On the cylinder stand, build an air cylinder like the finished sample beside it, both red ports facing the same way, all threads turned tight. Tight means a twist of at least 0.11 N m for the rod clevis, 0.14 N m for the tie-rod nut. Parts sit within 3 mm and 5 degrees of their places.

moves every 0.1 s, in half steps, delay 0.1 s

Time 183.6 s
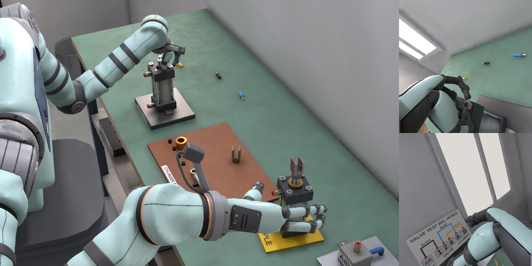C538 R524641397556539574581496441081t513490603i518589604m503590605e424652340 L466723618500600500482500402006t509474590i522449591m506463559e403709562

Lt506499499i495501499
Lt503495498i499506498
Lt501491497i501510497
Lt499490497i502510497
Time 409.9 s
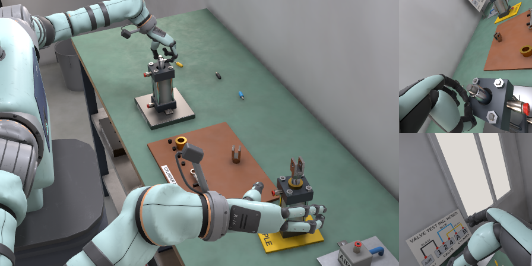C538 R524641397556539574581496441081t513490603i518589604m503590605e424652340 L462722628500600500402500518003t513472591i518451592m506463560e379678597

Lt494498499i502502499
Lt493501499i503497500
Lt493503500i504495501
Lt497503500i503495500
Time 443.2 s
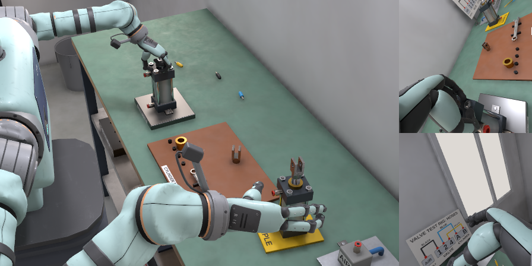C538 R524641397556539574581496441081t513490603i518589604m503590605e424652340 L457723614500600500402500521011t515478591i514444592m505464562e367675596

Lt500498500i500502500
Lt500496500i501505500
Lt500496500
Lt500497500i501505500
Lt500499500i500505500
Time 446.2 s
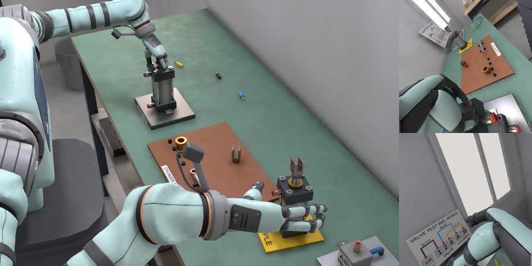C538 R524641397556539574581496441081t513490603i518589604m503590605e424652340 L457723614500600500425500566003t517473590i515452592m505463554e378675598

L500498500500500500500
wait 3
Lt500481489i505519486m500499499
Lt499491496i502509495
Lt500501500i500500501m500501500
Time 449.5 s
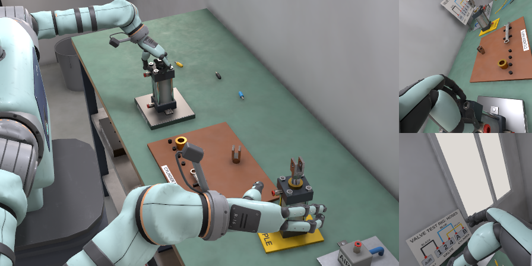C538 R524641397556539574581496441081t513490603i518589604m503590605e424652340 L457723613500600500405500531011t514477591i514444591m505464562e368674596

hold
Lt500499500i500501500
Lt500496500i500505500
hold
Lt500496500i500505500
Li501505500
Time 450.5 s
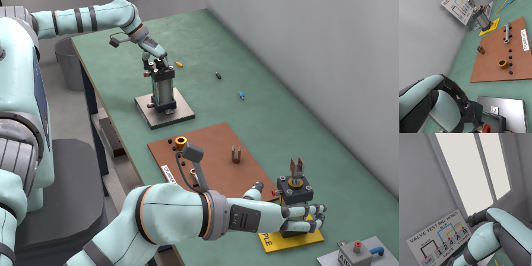C538 R524641397556539574581496441081t513490603i518589604m503590605e424652340 L457723613500600500405500531006t514476591i516452592m505464562e368674596

Lt502479489i503517487m500500497
Lt503480488i504518486
Lt503479488i504520485m500500497
Lm500500497
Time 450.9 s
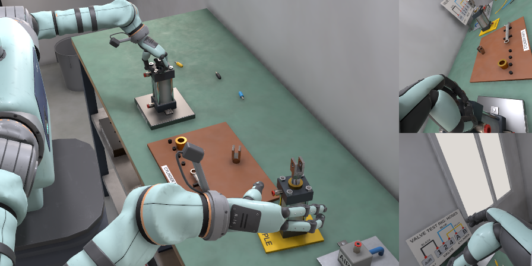C538 R524641397556539574581496441081t513490603i518589604m503590605e424652340 L457723613500600500405500531003t515473590i516452592m505463559e368674596

Lt503479487
Lm500500497
hold
L498498499500508500500
L498498499500520500500m500500498
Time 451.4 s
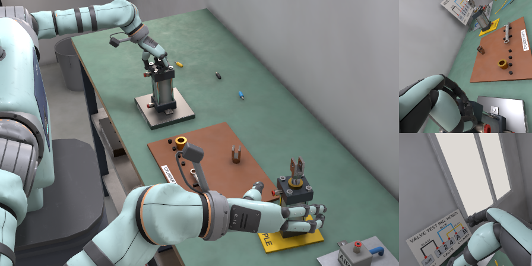C538 R524641397556539574581496441081t513490603i518589604m503590605e424652340 L457723613500600500405500531003t515473591i516452592m505463556e368674596

L500500500500526500500
L498500499500526500500
L499500497500526500500
L499500497500528500500i505521484m500499499
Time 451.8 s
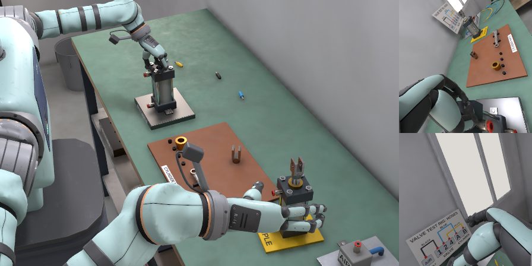C538 R524641397556539574581496441081t513490603i518589604m503590605e424652340 L457723613500600500412500547002t516473591i515452592m506463553e372674597

L499500497500528500500
L499500497500528500500
L499502497500528500500
L498502496500526500500
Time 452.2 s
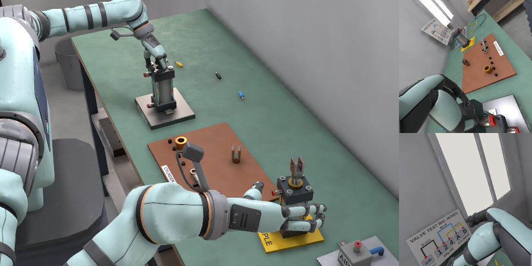C538 R524641397556539574581496441081t513490603i518589604m503590605e424652340 L457723613500600500422500562003t517473591i515452593m505462553e376674598

L498502496500520500500
hold
hold
L498496499500500500500t497479487i505521483
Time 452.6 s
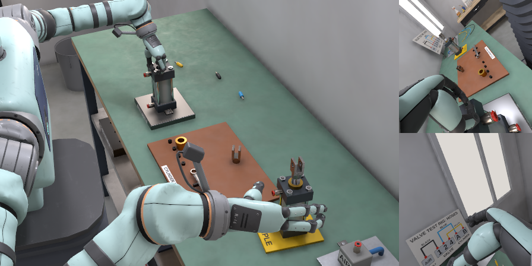C538 R524641397556539574581496441081t513490603i518589604m503590605e424652340 L457723613500600500433500574003t519473591i515452593m505462553e380674599

hold
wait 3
Lt498489494i503512492
Lt501500500i500501500
Lt500501500i500499500
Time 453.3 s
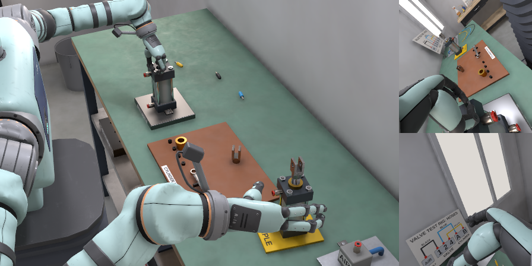C538 R524641397556539574581496441081t513490603i518589604m503590605e424652340 L457723613500600500432500574003t518473591i515452593m505462553e380674599

Lt500502500i500498500
Lt500503500i500497500
Lt500503500i500497500
Lt498506500i499493499m500501504
Lt497502500m500500505
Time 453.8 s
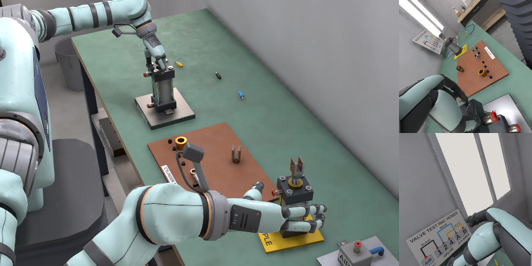C538 R524641397556539574581496441081t513490603i518589604m503590605e424652340 L457723613500600500433500574008t519476591i515449593m505462553e380674599

Li499496499m500500505
Lt498499499m500500505
Lt498499500m500500504
Lm500501504
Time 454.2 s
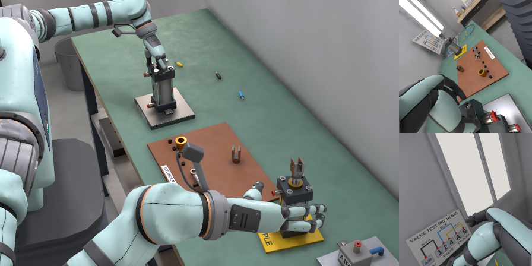C538 R524641397556539574581496441081t513490603i518589604m503590605e424652340 L457723613500600500433500574012t516478591i514443592m505463558e380674599

Lt499500500i500501500
hold
hold
L498500499500494500500
L498502499500488500500
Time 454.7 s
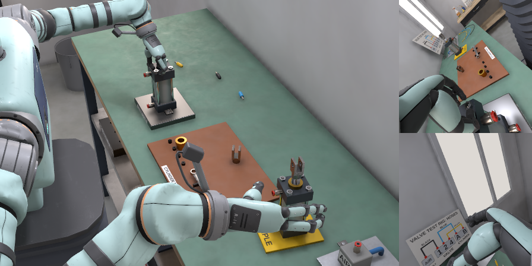C538 R524641397556539574581496441081t513490603i518589604m503590605e424652340 L457723613500600500433500574011t514478591i514444592m505464562e380674599

L498500499500482500500
L500498500500474500500
L499496502500468500500
L499496502500468500500
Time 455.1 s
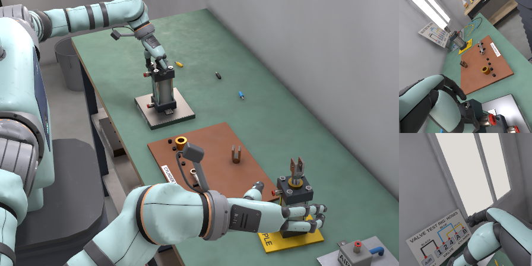C538 R524641397556539574581496441081t513490603i518589604m503590605e424652340 L457723613500600500423500564011t514478590i514444592m505464562e376674598

L500496500500470500500
L500498500500472500500
L500498500500478500500
L500496500501486498500
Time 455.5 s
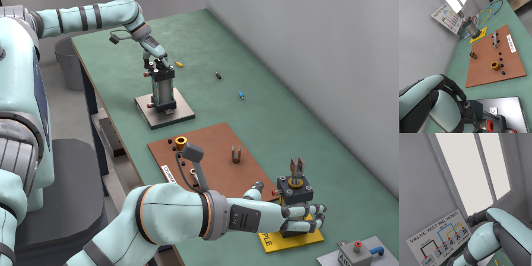C538 R524641397556539574581496441081t513490603i518589604m503590605e424652340 L457723613500600500410500544011t514478590i514444592m505464562e371674597

hold
hold
Lt500497500i500503500
Lt500495500i500505500
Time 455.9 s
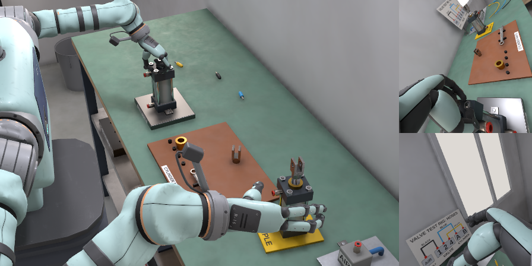C538 R524641397556539574581496441081t513490603i518589604m503590605e424652340 L457723614500600500407500538011t514478590i514444592m505464562e370674597

Li501505500
Li501505500
Lt500503500i501505500
Li500505500
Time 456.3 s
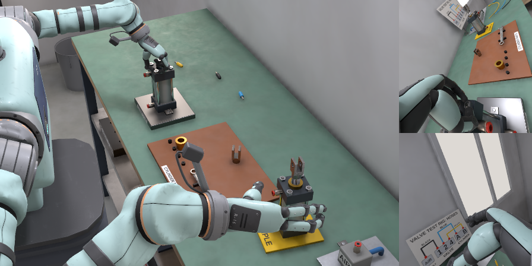C538 R524641397556539574581496441081t513490603i518589604m503590605e424652340 L457723614500600500407500538004t514474591i515450592m506464562e370674597

Lt500501499i500501499
Lt501492496i501507495m500500499
L497498501t502483492i503514490m500500497
Lt503479489i505518486
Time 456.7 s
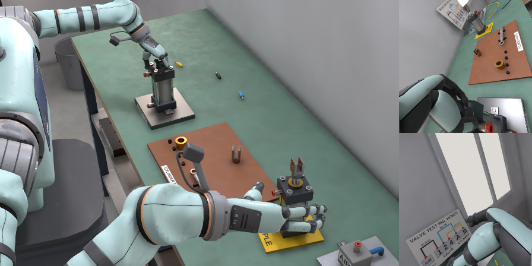C538 R524641397556539574581496441081t513490603i518589604m503590605e424652340 L457723613500600500408500538004t514475590i515452591m506464562e370674597

Li504518486m500500497
Lt503480488i505520485m500500497
hold
Lm500500497
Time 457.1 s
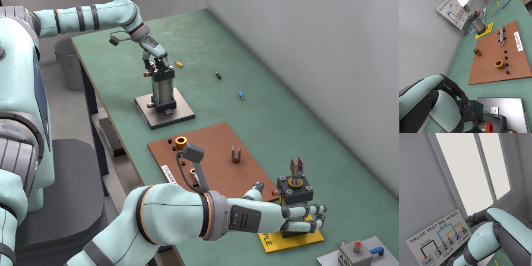C538 R524641397556539574581496441081t513490603i518589604m503590605e424652340 L457723614500600500408500538003t515473590i515452592m506464558e370674597

hold
hold
L500500500500510500500m500500498
L500500500500522500500
L498500499500526500500
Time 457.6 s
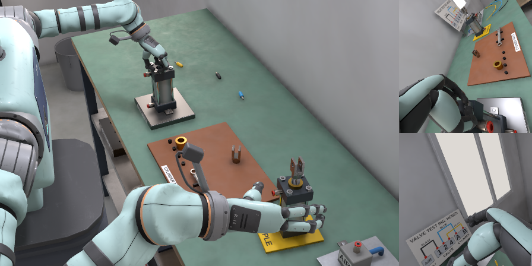C538 R524641397556539574581496441081t513490603i518589604m503590605e424652340 L457723614500600500410500543002t515473590i515452592m506464555e370674597

L498500499500524500500
L499500497500524500500m500499499
L499500497500526500500
L499500497500526500500
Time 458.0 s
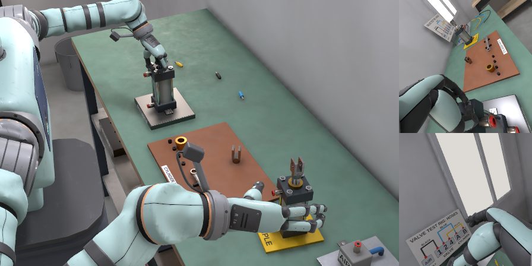C538 R524641397556539574581496441081t513490603i518589604m503590605e424652340 L457723614500600500420500560003t517473590i515452592m506463553e374674598

L499502497500526500500
L498502496500528500500
L498502496500528500500
L498502496499526502500
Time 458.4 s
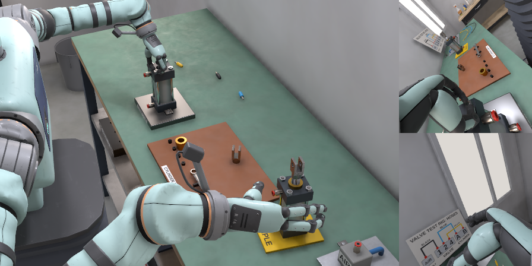C538 R524641397556539574581496441081t513490603i518589604m503590605e424652340 L457723614500600500431500572003t518473590i515452592m506463553e379674599

L498502496500524500500
L498502496500516500500t497480488
hold
hold
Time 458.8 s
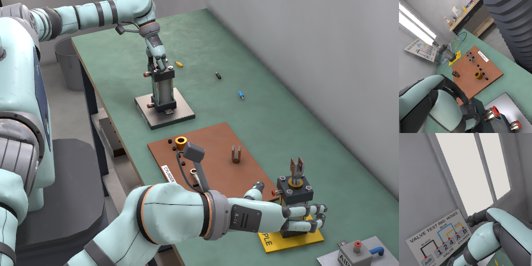C538 R524641397556539574581496441081t513490603i518589604m503590605e424652340 L457723613500600500444500583003t519473590i515452592m506463553e384673599

L498496499500500500500
hold
Lt496480487i505521482
hold
Lt497482490i504519486
Lt498492496i502509495
Lt500501500i500499500
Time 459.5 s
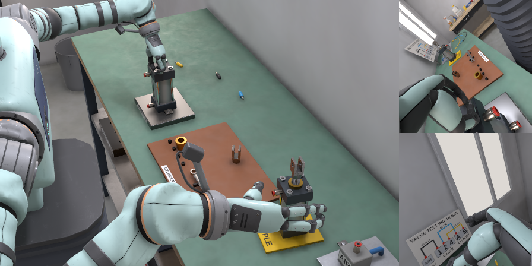C538 R524641397556539574581496441081t513490603i518589604m503590605e424652340 L457723613500600500443500582003t519473590i515452592m506463553e384673600

hold
L498498499t500502500i500498500
Lt500503500i500497500
Lt500505500i499495499
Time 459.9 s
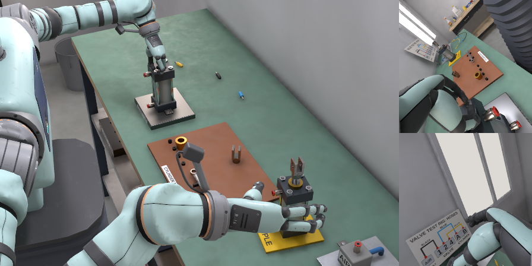C538 R524641397556539574581496441081t513490603i518589604m503590605e424652340 L457723613500600500443500582006t519475590i515450593m506463553e384673600

Lt498505500i499493499m500501504
Lt496502500i499495499m500500505
Lt496500500m500500505
Lt497499500m500500505
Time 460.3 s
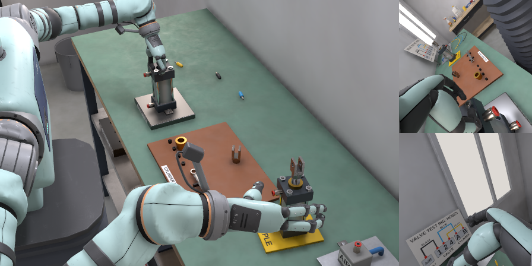C538 R524641397556539574581496441081t513490603i518589604m503590605e424652340 L457723613500600500444500583013t517479590i514444592m506463557e384673600

Lm500500504
Lm500500503
hold
Lm500500501
hold
L498484499
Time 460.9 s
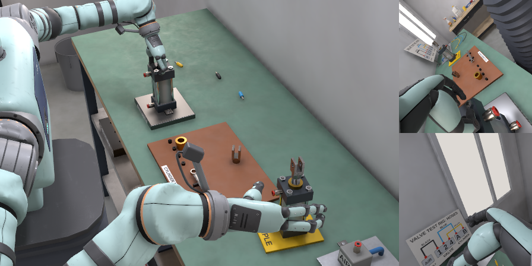C538 R524641397556539574581496441081t513490603i518589604m503590605e424652340 L457723613500600500444500583012t515478590i514443591m506463562e384673600

L498468499500502500500
L497452501
L498440503500498500500
L497452505500488500500
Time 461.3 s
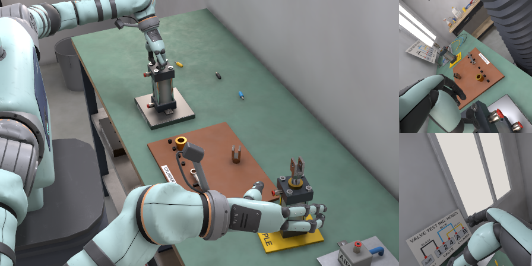C538 R524641397556539574581496441081t513490603i518589604m503590605e424652340 L457717613500600500444500583012t515478590i514443591m506463562e383670601

L495476504500478500500
L495492504500470500500
L497496505500466500500
L498494503498464499500
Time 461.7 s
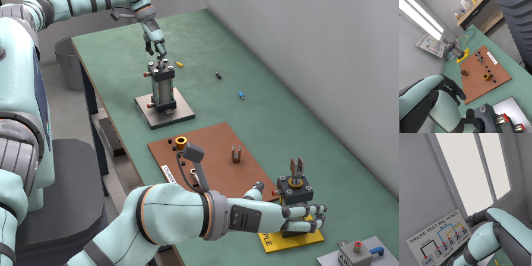C538 R524641397555539574581496441081t513490603i518589604m503590605e424652340 L457710615500600500432500573012t515478590i514443591m506463562e378666602

L496494502498464499500
L496496502500464500500
L496496502500466500500
L495496504500466500500
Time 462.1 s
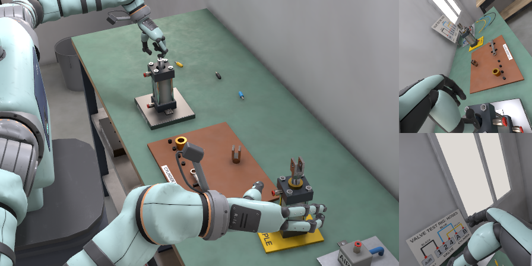C538 R524641397556539574581496441081t513490603i518589604m503590605e424652340 L456710616500600500414500552012t515478590i514443591m506463562e372665601

L497498505500464500500
L497498505501464498500
L495498504501466498500
L495498504500466500500
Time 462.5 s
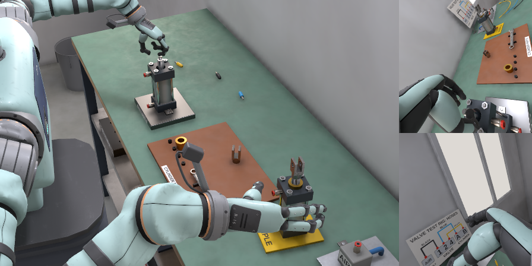C538 R524641397556539574581496441081t513490603i518589604m503590605e424652340 L455710617500600500404500526012t515478590i514443591m506463562e366663600

L497496505500464500500
L497498505500464500500
L497498505500466500500
L497498505500466500500e489492498
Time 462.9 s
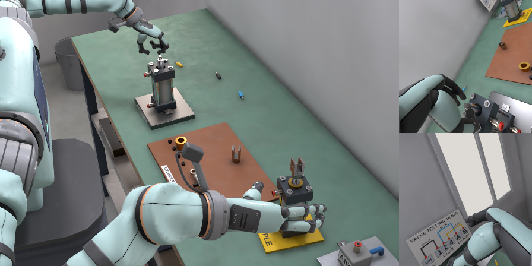C538 R524641397556539574581496441081t513490603i518589604m503590605e424652340 L455710618500600500400500499012t515478590i514443591m506463562e362659600

L497498505500464500500
L495498504500464500500
L495498504500464500500
L497496505500464500500
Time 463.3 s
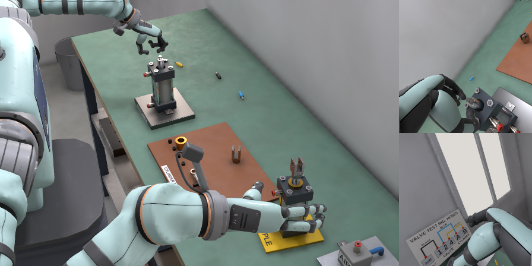C538 R524641397556539574581496441081t513490603i518589604m503590605e424652340 L454710619500600500404500472012t515478590i514443591m506463562e360658600

L497496505500466500500
L497498505500466500500
L497498505500464500500
L497498505500464500500
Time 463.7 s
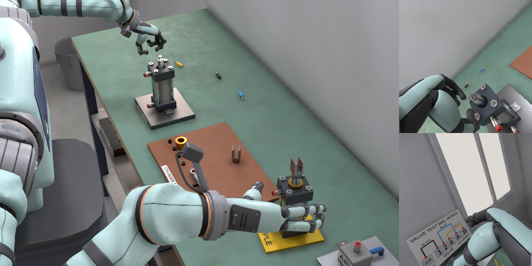C538 R524641397556539574581496441081t513490603i518589604m503590605e424652340 L453710620500600500415500447012t515478590i514443591m506463562e360658600

L497498505500464500500
L498498503500464500500
L495498504500464500500
L497498505500464500500
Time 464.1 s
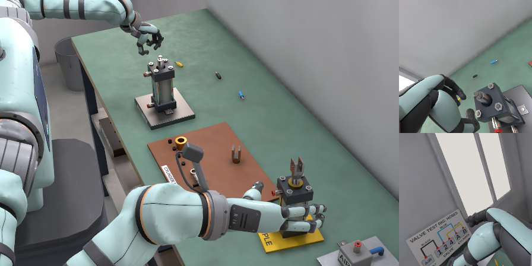C538 R524641397556539574581496441081t513490603i518589604m503590605e424652340 L453710621501600500433500426012t515478590i514443591m506463562e362660600

L498498503501466503500
L498500503501466503500
L498500503500464500500
L496500502500464500500
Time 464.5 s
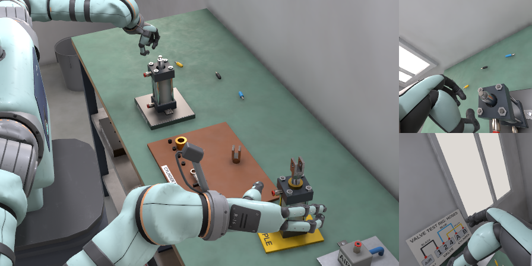C538 R524641397556539574581496441081t513490603i518589604m503590605e424652340 L452710623500600500455500411012t515478590i514443591m506463562e367661601

L496500502500466500500
L498500503500472500500
L498502503500476500500
L498514503500486500500
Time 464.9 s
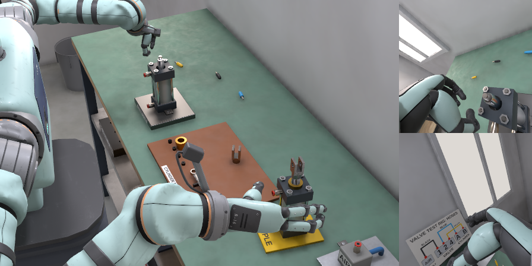C538 R524641397556539574581496441081t513490603i518589604m503590605e424652340 L451711623500600500479500402012t515478590i514443591m506463562e371664602

L495528504
L496534502
L497534501500500500500
L500532500
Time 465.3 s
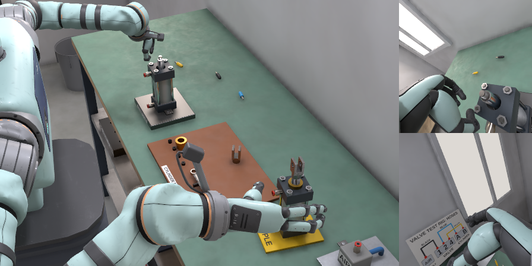C538 R524641397556539574581496441081t513490603i518589604m503590605e424652340 L451715624500600500486500401012t515478590i514443591m506463562e373667601

L500530500
L500516500
L500504500
hold
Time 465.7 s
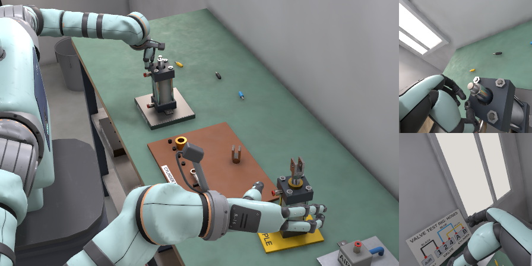C538 R524641397556539574581496441081t513490603i518589604m503590605e424652340 L451723624500600500486500401012t515478590i514443591m506463562e373671599

hold
Lt500498500i500502500
Lt500495500i501505500
hold
Li501505500
Li500505500
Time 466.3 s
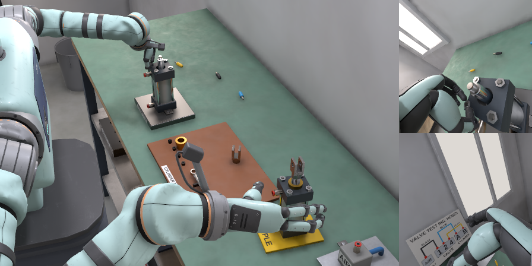C538 R524641397556539574581496441081t513490603i518589604m503590605e424652340 L451723624500600500486500401007t515475591i515447592m506463562e373671599

Lt500501500i500505500
Lt500504500i500503500
Lt500496497i501505496m500500499
L498498499t502487493i503512491m500500497
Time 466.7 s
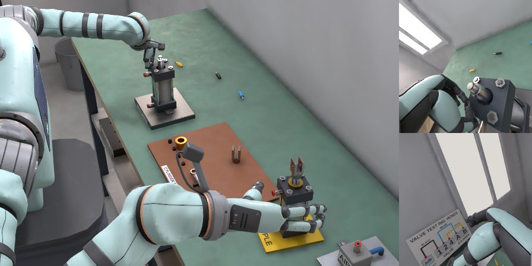C538 R524641397556539574581496441081t513490603i518589604m503590605e424652340 L451723624500600500486500401006t515475591i515451592m506463562e373671599

Lt502479488i504518486
Lt502481490m500500497
Lt503480489i505519487m500500497
hold
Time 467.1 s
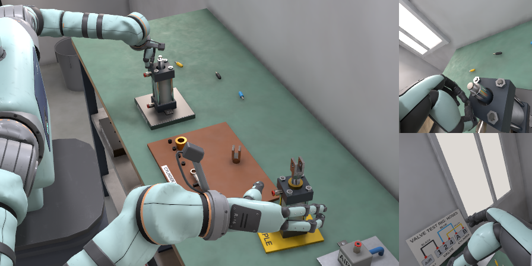C538 R524641397556539574581496441081t513490603i518589604m503590605e424652340 L451723624500600500486500401003t515473590i516451591m506463559e373671599

Lm500500497
Li505520485
hold
L498498499500508500500m500500498
L498498499500520500500
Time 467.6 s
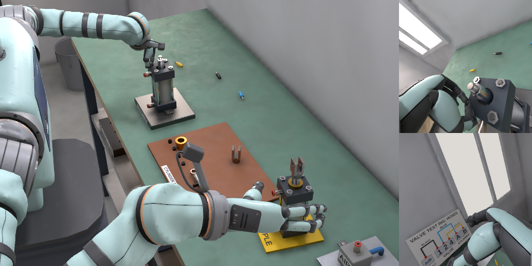C538 R524641397556539574581496441081t513490603i518589604m503590605e424652340 L451723624500600500486500401003t515472590i515451592m506463555e373671599

L500498500500526500500
L500498500500526500500m500499499
L500500500500526500500
L501500498500528500500
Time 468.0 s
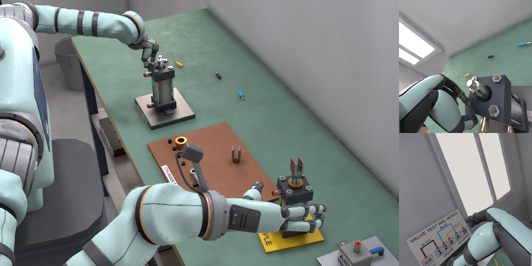C538 R524641397556539574581496441081t513490603i518589604m503590605e424652340 L451723624500600500469500405003t516472590i515451592m506463554e370668600

L501500498500528500500
L501500498500526500500
L501500498500526500500
L501500498500526500500
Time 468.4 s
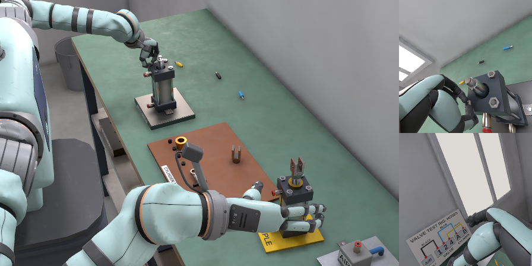C538 R524641397556539574581496441081t513490603i518589604m503590605e424652340 L451723624500600500450500413003t517472590i515451592m506462553e366664600

L501500498500526500500
L501500498500528500500
L501500498500528500500
L501500498501526498500
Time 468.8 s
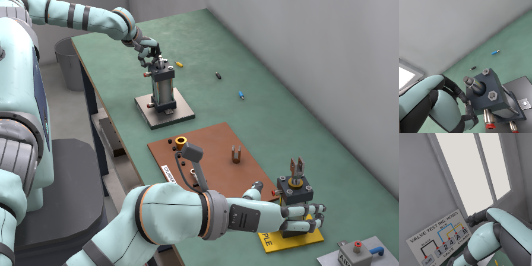C538 R524641397556539574581496441081t513490603i518589604m503590605e424652340 L451723625500600500435500424003t517472590i515451592m506462553e364660601

L501500498500526500500
L501500498500526500500t500481488m500500499
L501500498500518500500
hold
